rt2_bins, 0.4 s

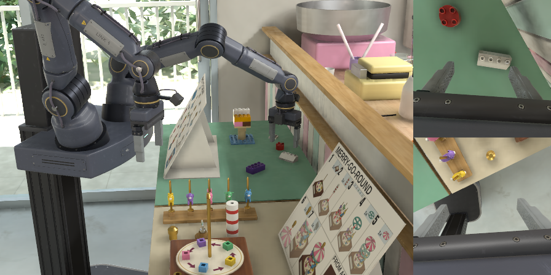R 353 -286 242, 0 0 -100, 0 -100 0, 110. L 602 323 67, -1 1 -100, 93 -36 -1, 88. Base. Camera 910 -1477 747, -30 89 -34, 95 31 -2

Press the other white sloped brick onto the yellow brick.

0 128 128 128 128 128 128 0 140 122 121 126 128 119 52 128 128 128
